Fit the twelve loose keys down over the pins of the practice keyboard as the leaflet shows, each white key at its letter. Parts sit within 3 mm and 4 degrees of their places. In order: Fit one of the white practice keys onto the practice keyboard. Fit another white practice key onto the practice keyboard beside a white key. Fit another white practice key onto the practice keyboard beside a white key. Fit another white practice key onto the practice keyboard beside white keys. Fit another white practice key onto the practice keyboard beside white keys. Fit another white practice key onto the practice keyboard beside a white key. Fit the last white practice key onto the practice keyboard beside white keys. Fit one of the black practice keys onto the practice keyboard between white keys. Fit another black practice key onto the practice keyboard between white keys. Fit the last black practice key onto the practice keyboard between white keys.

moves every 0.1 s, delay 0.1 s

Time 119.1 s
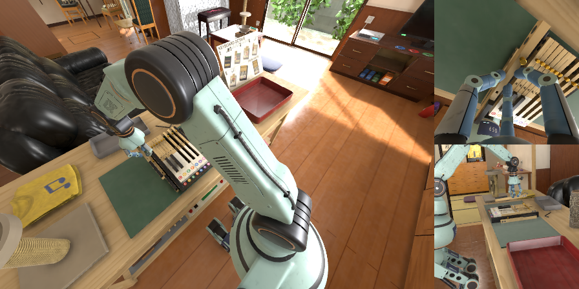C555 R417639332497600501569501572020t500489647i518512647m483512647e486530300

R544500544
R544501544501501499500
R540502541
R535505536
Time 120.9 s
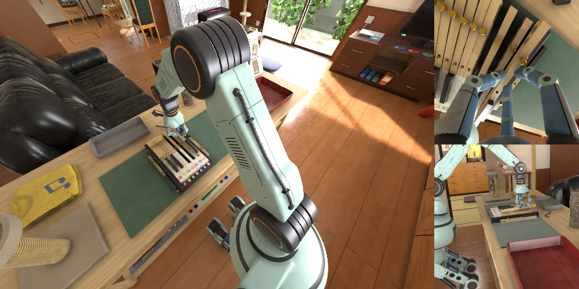C555 R449646366497600503570500572020t500489647i518512647m483512647e497530312

R500505500
R500505500
R500505500
R500506500501500500500
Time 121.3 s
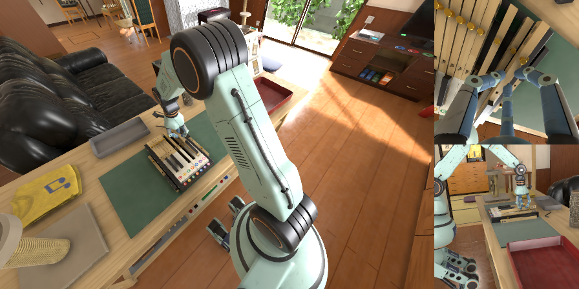C555 R449648366497600503570500572020t500489647i518512647m483512647e496531313

R500506499502500501500
hold
hold
Rt500493500i504502500m496502500
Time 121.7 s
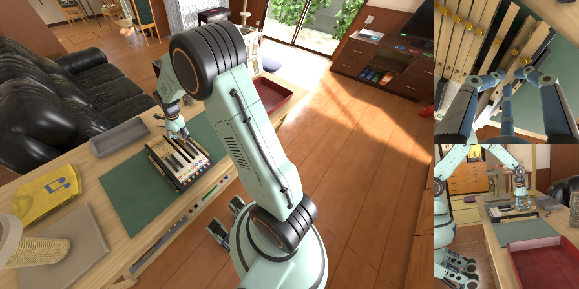C555 R449650366496600504570500572020t500489647i518512647m483512647e496531313

Rt500487499i507504500m493504500
Rt500489497i509505500m491505500
Rt500490498
R500501500t500500501i501500500m499500500
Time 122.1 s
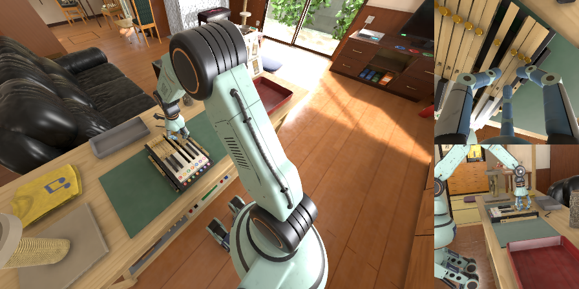C555 R449650366496600504570500572031t500482647i521514646m479514647e496531313

Rt500504502i498497500m502497500
Rt500506501
hold
Rt500502500
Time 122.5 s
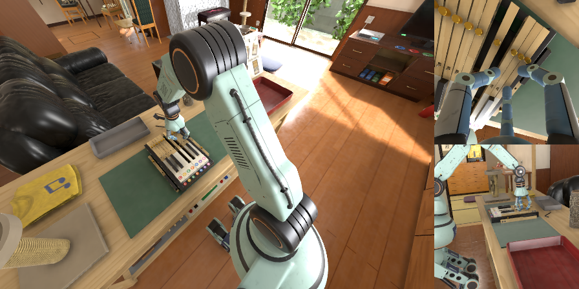C555 R449650366496600504570500572034t500481647i524515647m476514647e496531313

hold
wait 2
R494489492
R485479482501500498500
R472484468504500493500
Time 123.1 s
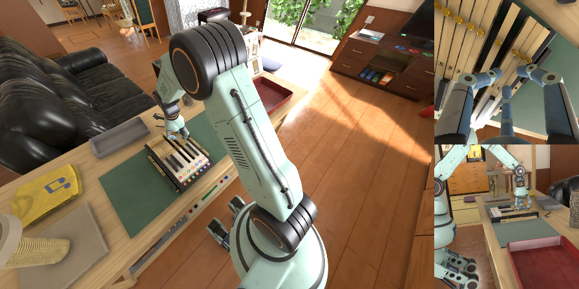C555 R448648364496600504570500572031t500483647i523514646m477514647e496530312

R461494457507501489500
R456499452510501487500
R457502452510501486500
R461507456509501487500
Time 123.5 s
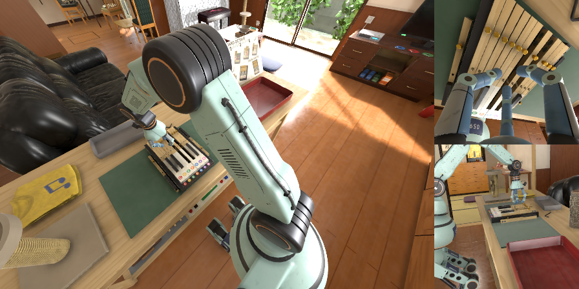C555 R434644348511598515569482570031t500483647i523514646m477514647e487530302

R467513463507500490500
R479519477504500494500
R492522491
R499514498
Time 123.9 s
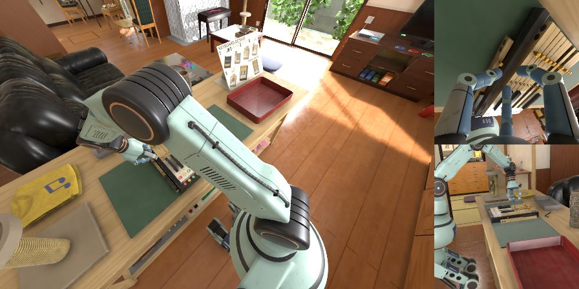C555 R420649332526593525565464567031t500483647i523514646m477514647e473540295

R500505499
hold
hold
Ri492495500m508495500
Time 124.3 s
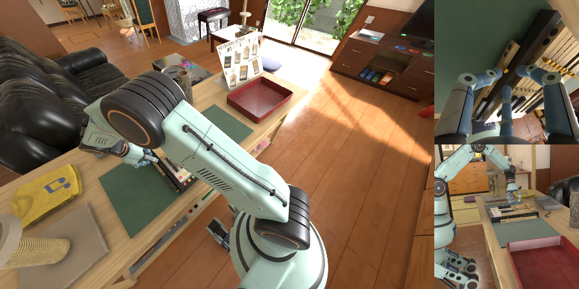C555 R420653332526593525565464567031t500483647i523514646m477514647e471542295

Ri490494500m510494500
hold
hold
hold
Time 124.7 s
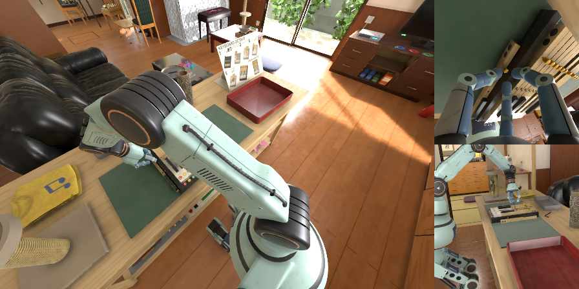C555 R420653332526593525565464567018t500483647i515509647m486508647e471542295

hold
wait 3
R499506501501500500500
R499511501
R499512501
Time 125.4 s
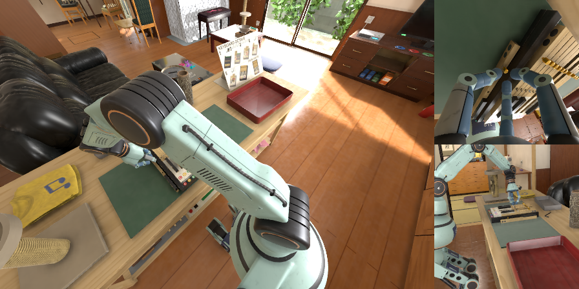C555 R420654332525593526565464567016t500483647i513508646m487508647e471543295

R500510501
R500505500
hold
R500500500
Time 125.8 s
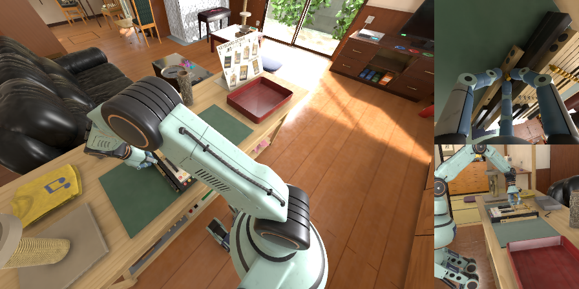C555 R420658332526593526565464567016t500483647i513508646m487508647e469545296

hold
Rt500509500i494496500m506496500
hold
hold
Ri495497499m508496498
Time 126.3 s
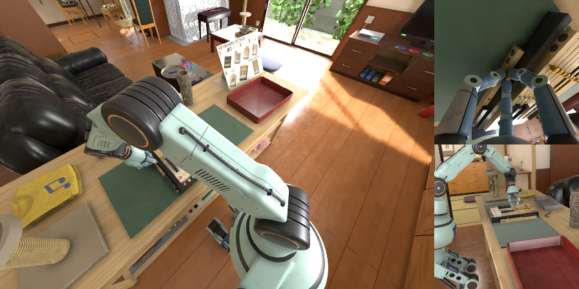C555 R420658332525593526565464567007t500490647i510505647m489506648e469545296

Ri492497498m511495496
Rt500502499i489496496m513494494
Rt500503499i486495495m516494492
Rt500504498i484495493m517494490
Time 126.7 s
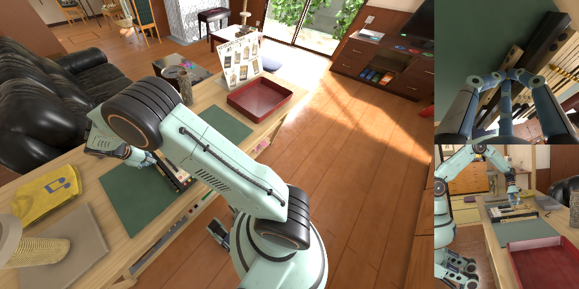C555 R420657332526593526565464567004t500491647i510504648m490504648e469545296

Rt500505498i482495491m518495490
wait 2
R496499495500497500500
R493497490500494500500
R491498487500491500500
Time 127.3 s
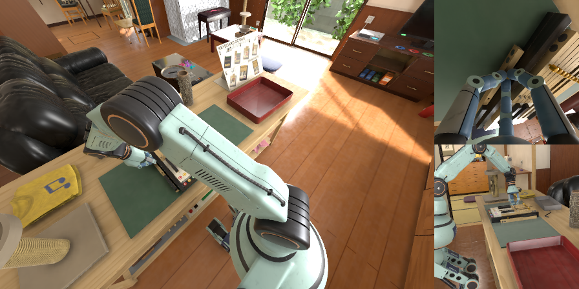C555 R419657331525593527564464568003t500491647i509504648m491504648e469545295

R490499487500489500500
R491501488499490500500
R493503491499493500500
R496503495
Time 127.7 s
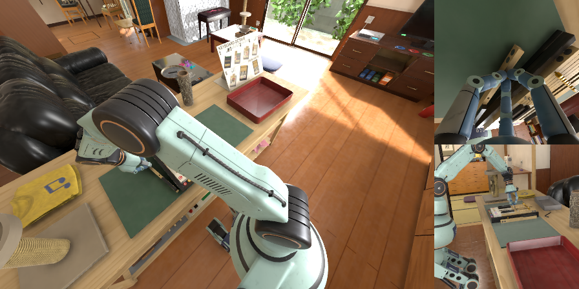C555 R415657326521593529553464576003t500491647i509504648m491504648e469544292

hold
hold
hold
Rt500487499i509505500m491505500
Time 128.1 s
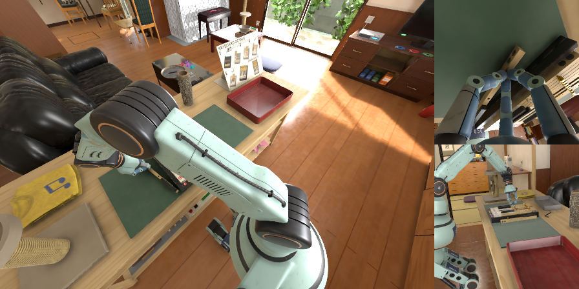C555 R414657324520593530551464578003t500492647i509504648m490504648e468544291

Rt500489498
Rt500489497i509505499m491505499
Rt500495500i509505499m491505499
Rt500500501i508505499m492505499
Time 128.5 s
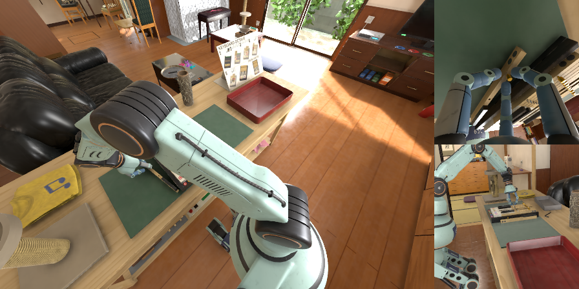C555 R414658324520593530551464578022t500481645i517508648m483508647e468544291

Rt500502502i506504500m495504500
Rt500503501i503503500
hold
hold
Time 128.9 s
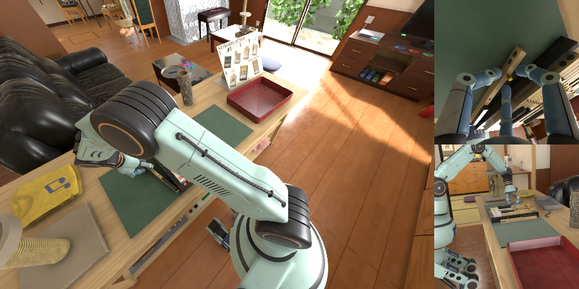C555 R414658324520593530551464578031t500482646i523513647m477513647e468544291

hold
R504489498499500501500
R510480496495500503500
R520485494483501511500
R525495493473502518500
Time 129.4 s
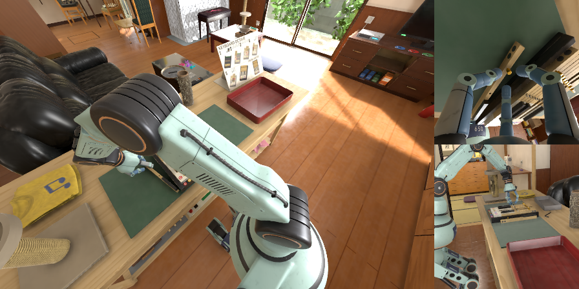C555 R416653324518595527552468579031t500482646i523513647m477513647e472540291

R520504496481502515500
R511510497493501506500
R504508497498500501500
R501503500
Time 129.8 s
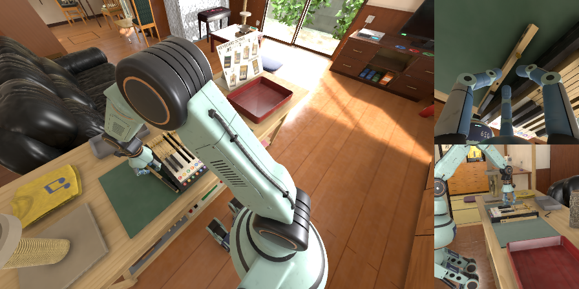C555 R423654320500600501557499582031t500483646i523513647m477513647e482531296

hold
R501500500
R500501499
R501507500499500500500
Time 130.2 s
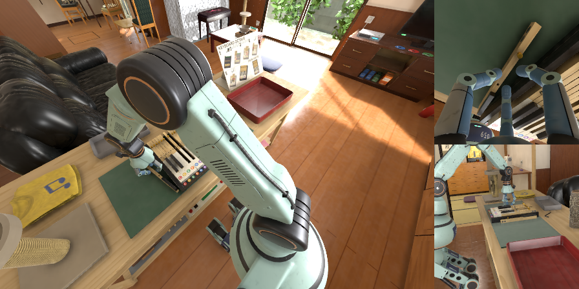C555 R424655320500600500557500582031t500483646i523513647m477513647e482531297

R501513501
R501514500
R500512500500500501500
R500507500
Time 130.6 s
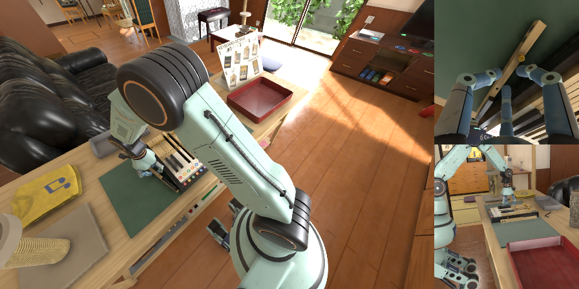C555 R424659320500600499557500582031t500483646i523513647m477513647e481534298

hold
hold
Rt500508500i495497500m505498500
hold
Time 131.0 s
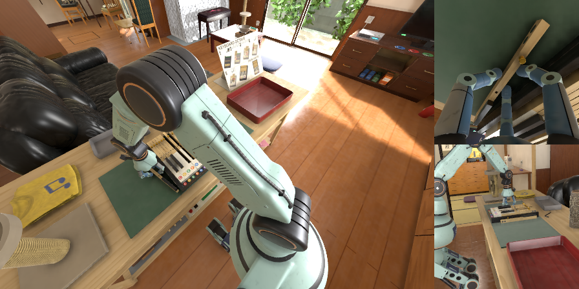C555 R424661320499600500557501582031t500483646i523513647m477513647e480534298

hold
Rt500506499i495497499m504497499
Rt500508498i494494498m505494498
Rt500510497i493492496m506492497
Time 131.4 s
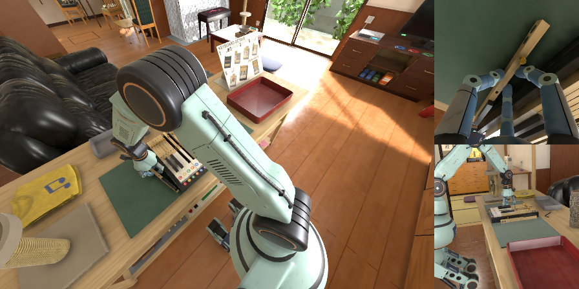C555 R424661320499600500557501582023t500488648i519513648m481513647e480534298

Rt500512495i493491495m507491496
Rt500513493i493489494m506490495
Rt500514491i494489494m506489494
hold
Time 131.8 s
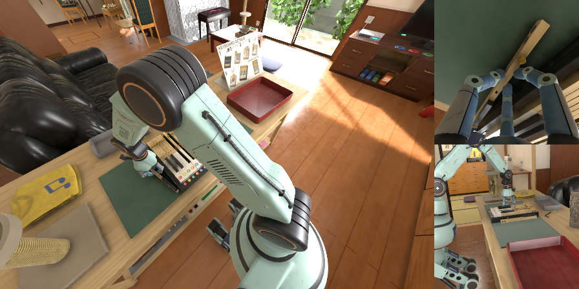C555 R424661320499600499557501582019t500488648i517511646m483511646e480534298

hold
hold
R500484500
R501467501
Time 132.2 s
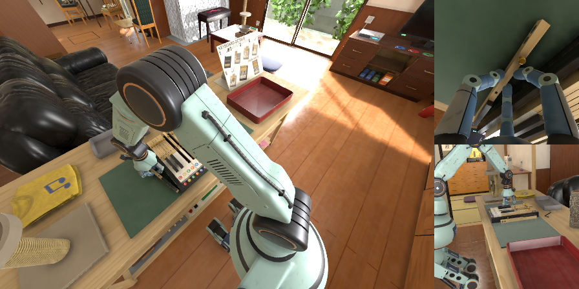C555 R425661320500600499557501582019t500488647i517511645m483511645e480534298

R504454505500502500500
R508450514501505500500
R516464532501506501500
R525484548501506501500
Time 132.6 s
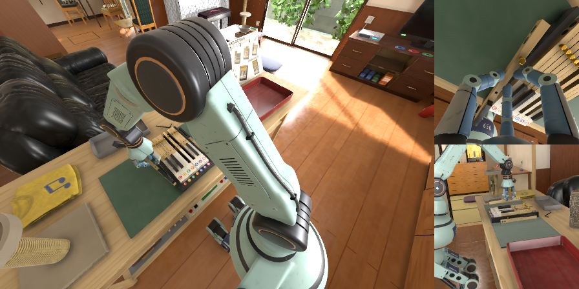C555 R427641325498600501561500580019t500488647i517511645m483511645e489526296

R528496554501506500500
R528500556502507500500
R527503553502506500500
R524505546501504500500
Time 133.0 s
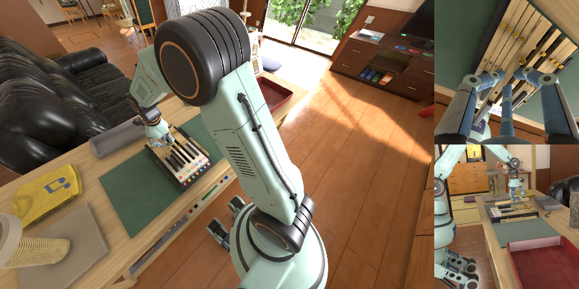C555 R437639346497600502567500574019t500488647i517511645m483511645e495525302

R516511532
R508515517
R503511507501500500500
hold
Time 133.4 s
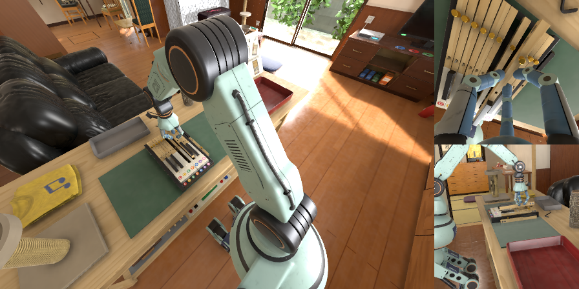C555 R444644361497600502570500572019t500488647i517511645m483511645e496529310

R501500499501500500500
R500500499
hold
hold
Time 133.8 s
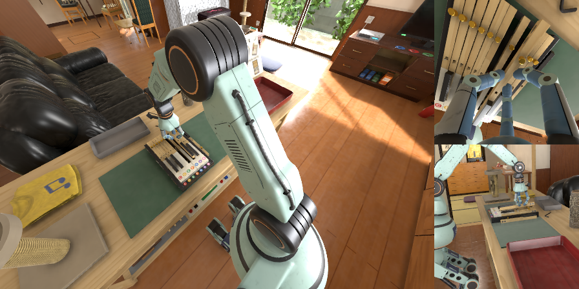C555 R445645361497600503570500572019t500488647i517511645m483511645e496529310

hold
R500501501498500501500
R500503501496499504500
R501504502496499505500
R501504501
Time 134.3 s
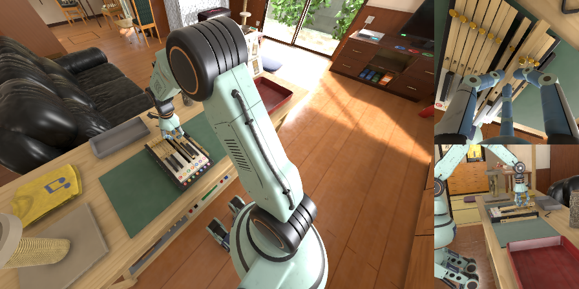C555 R444645361495600500569503572019t500488647i517511645m483511645e496529311

R500504500
R500505500
R500505500
R500505500
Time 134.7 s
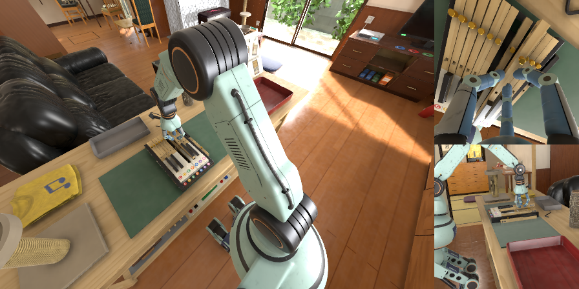C555 R445647362492600499569506572019t500488647i517511645m483511645e496530312

R500505500
R500505500501500501500
R500503500
R500501500501500501500
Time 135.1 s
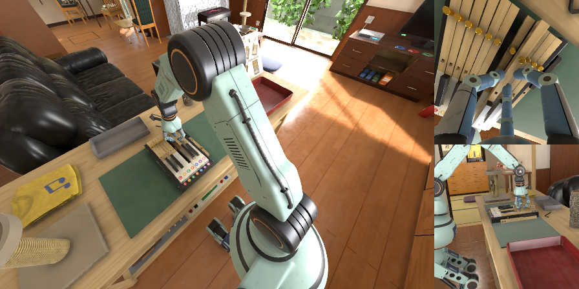C555 R445650361492600499569506572019t500488647i516511645m483511645e495531313

hold
hold
R500500500t500495500i507504500m495503500
Rt500489500i510506499m491505500
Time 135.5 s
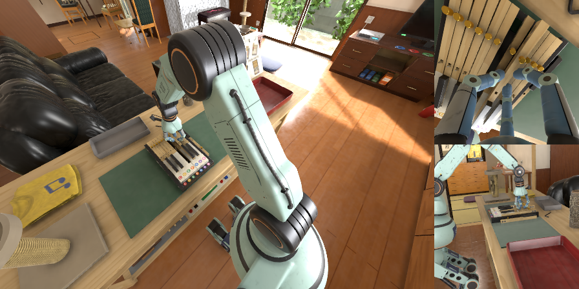C555 R445650361491600500569506572019t500488647i516511645m483511645e496531312

Rt500487499i509505498m490506499
Rt500490499i508505499m491505500
Rt500501500i501500501m499500501
Rt500506501i498498503m502498502
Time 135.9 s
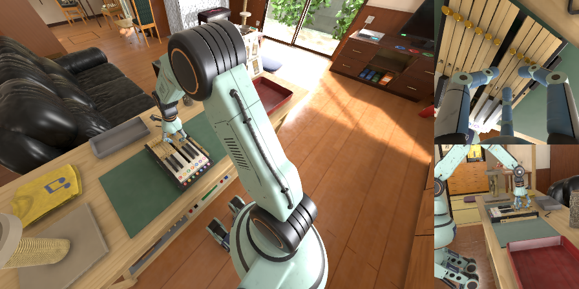C555 R445650361491600500569506572040t500476646i525516643m474516645e496531312

Ri497497503m504497502
Rt500504500
Ri498498500
Ri499499500m501499500
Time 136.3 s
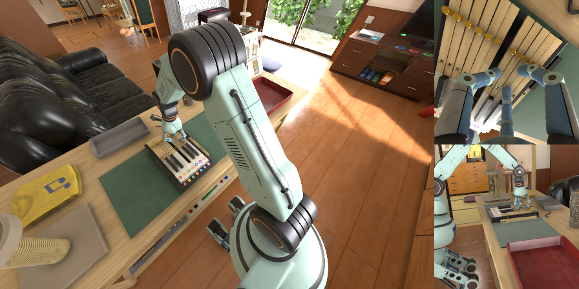C555 R445650361491600500569506572034t500481647i524515646m476514647e496531312

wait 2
R508490498501493499500
R517481497502484498500
R522484496504469497500
R523494495505454496500
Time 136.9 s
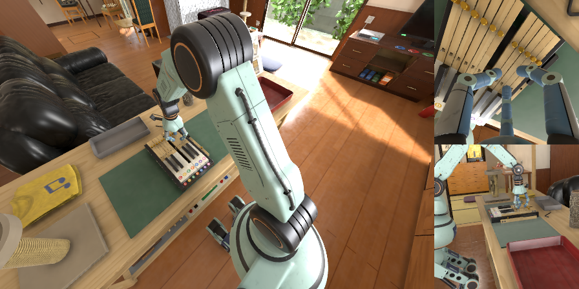C555 R448646361492600501560504580032t500482647i523514647m477513647e499527310

R521499495507447496500
R520500495508446497500
R519500495508446499500
R518500496507446501500
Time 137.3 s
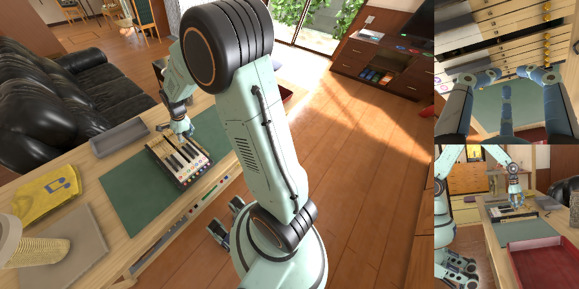C555 R458644359494600506489494599032t500482647i523514647m477513647e503522306

R517500497506448502500
R517500497506449503500
R516500498505453504500
R515500498504454505500
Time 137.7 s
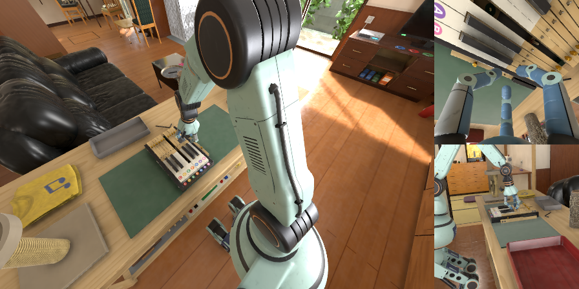C555 R466644357484599507422483560032t500482647i523514647m477513647e509518304

R516501498503453505500
R517501498502453506500
R518503498501450506500
R520508498500447507500
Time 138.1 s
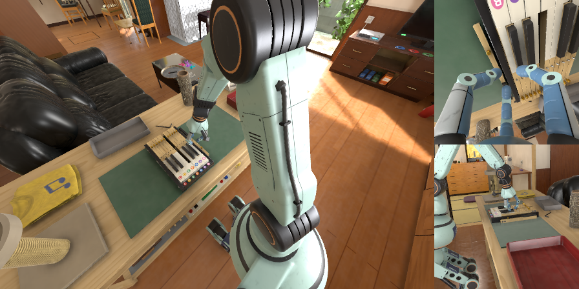C555 R472644356474596496404474495032t500482647i523514647m477513647e513518306

R519513498498451506500
R513519499498467504500
R506520499499483502500
R502512499500493500500
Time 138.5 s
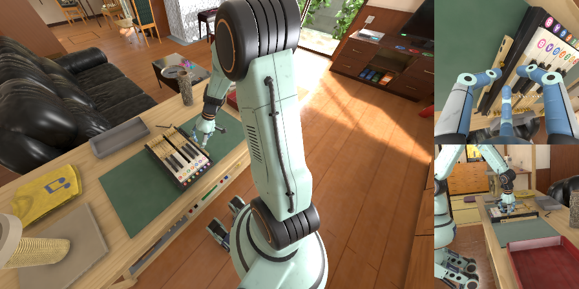C555 R480649355474594476430465438031t500482647i523514647m477513647e513524316

hold
hold
Ri490494500m510494500
hold
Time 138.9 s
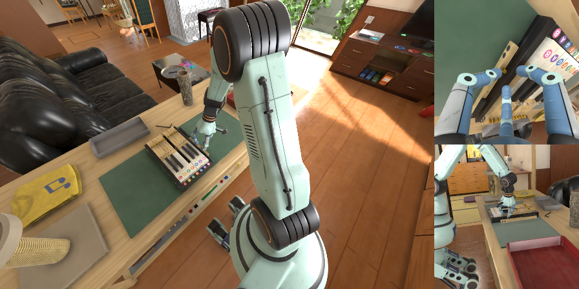C555 R480652355476593474434464433031t500482647i523514647m477513647e513526318

hold
hold
hold
hold
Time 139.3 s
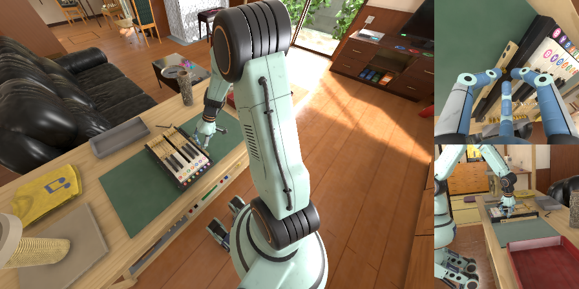C555 R480652355476594474434465433016t500482647i513508647m487508647e513526318

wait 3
R499506501
R498512501
R499513501
R500511501
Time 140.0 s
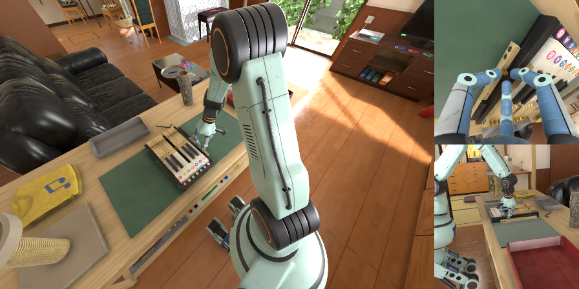C555 R480655355476593474434464433016t500482647i513508646m487508647e512527320

hold
R500502500
hold
hold
Rt500510500i494496500m506496500
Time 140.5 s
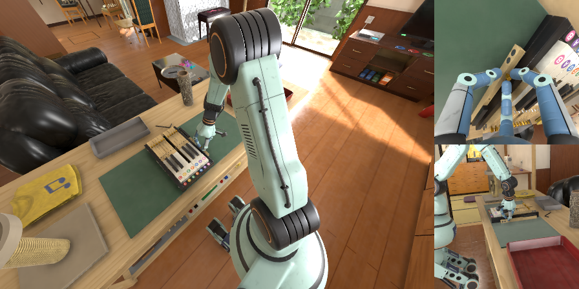C555 R480658355476593474434465433016t500482647i513508646m487508647e511529321

hold
hold
Ri492496499m505498499
Rt500502499i488495497m508497497
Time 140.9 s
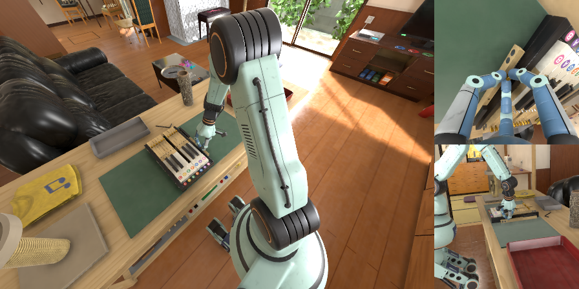C555 R480658355476594474434465433006t500491647i511506648m490505648e511529321

Rt500503498i487494495m511496495
Rt500504497i484493492m513495494
Rt500505497i483493490m515495492
Ri484494491m517495490
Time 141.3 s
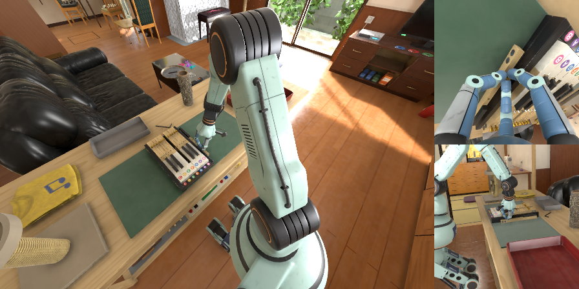C555 R480658355476593474434465433004t500491646i509504649m490504648e511529321

hold
hold
R503498505501498499500
R507496510502496498500
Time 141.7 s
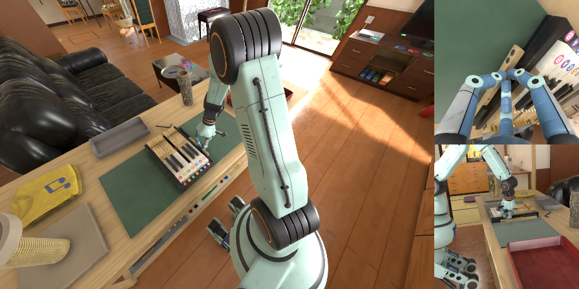C555 R480658355476594474434465433003t500491646i509504649m491504647e511529321

R510497513504491497500
R510499513505487496500
R508501512505488496500
R507503510504491497500
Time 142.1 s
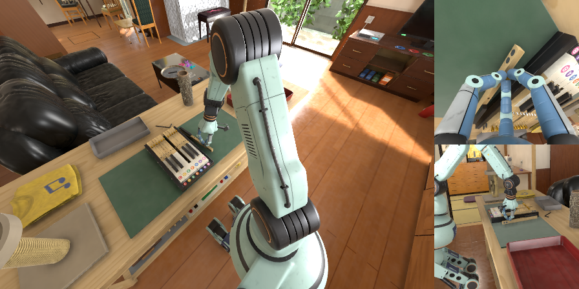C555 R484657361484596477444472422003t500491646i509504649m491504647e512529322

R504502506
hold
hold
hold
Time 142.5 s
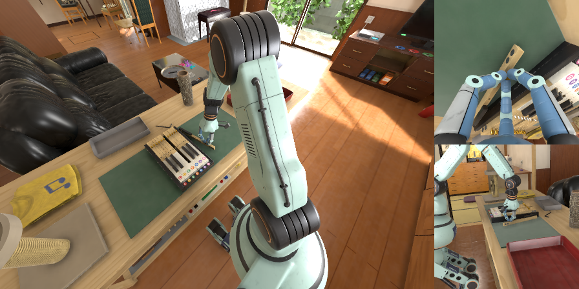C555 R486658363487597478448475419003t500491646i509504649m491504647e511530323

hold
Rt500491500i509505501m490506500
Rt500488499i509505500m491505500
Rt500489497m491505499
Rt500494500i508505499m491505499
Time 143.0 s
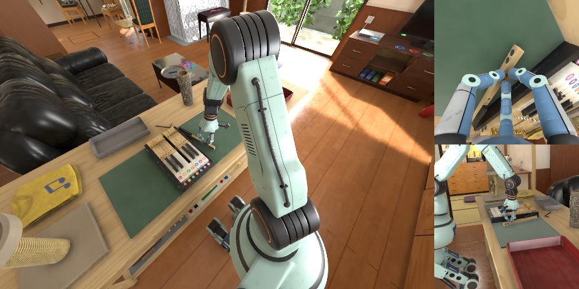C555 R486658363487597479448475419014t500485646i513506649m486507647e511530323

Rt500500501i507505499m492505500
Rt500502502m495504500
Rt500503501i503503499
hold
